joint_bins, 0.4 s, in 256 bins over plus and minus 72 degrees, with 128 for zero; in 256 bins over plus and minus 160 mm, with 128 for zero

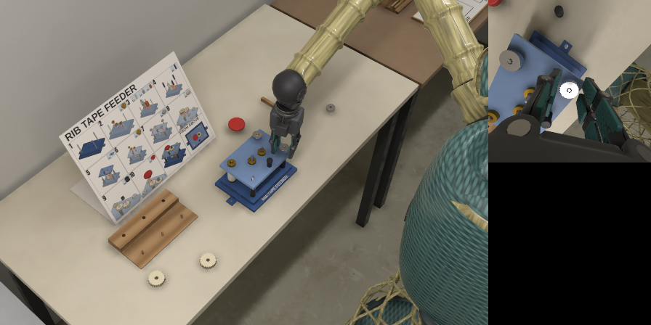R joints 124 39 57 125 -73 -68 -21, 581 -97 117, 0 0 -100, -99 -11 0, 36. Torso joints 571. Base. Camera 154 985 1486, 28 -56 -78, -89 -46 0

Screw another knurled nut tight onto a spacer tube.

122 131 135 128 125 123 49 83 129 128 128 128
